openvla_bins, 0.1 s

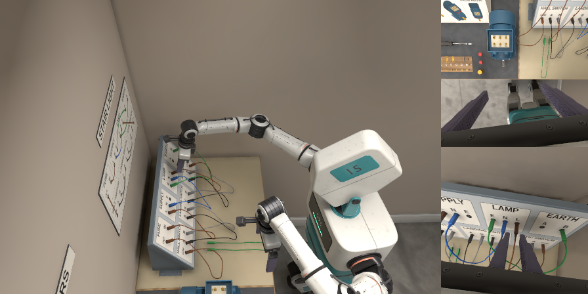R -186 91 1728, -23 63 74, -2 -76 64, 24. L 148 343 1275, 2 65 76, -17 -75 64, 128. Base. Camera 2427, -2 -65 -76

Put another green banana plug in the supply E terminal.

142 133 118 128 128 128 0 128 128 128 128 128 128 255 128 128 128
